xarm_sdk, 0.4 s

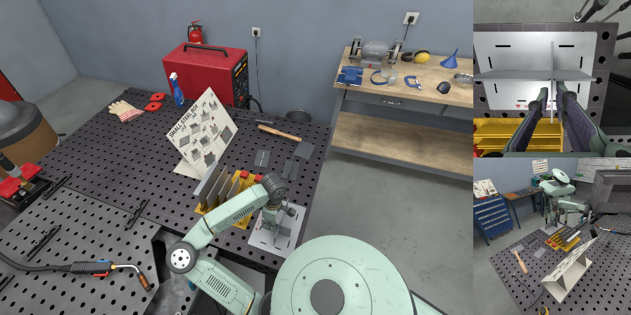R 451 -249 71, 0 0 -100, -33 94 0, 14. Base. Camera 157 178 1001, 50 -47 -72, -73 -68 -7
arm.set_servo_cartesian([451.2, -248.6, 70.8, -179.9, -0.3, -160.9])
arm.set_gripper_position(99)
base.move(0.0, 0.0, 0.0)

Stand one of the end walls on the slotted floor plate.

arm.set_servo_cartesian([456.3, -248.0, 102.8, -179.9, -0.3, -158.9])
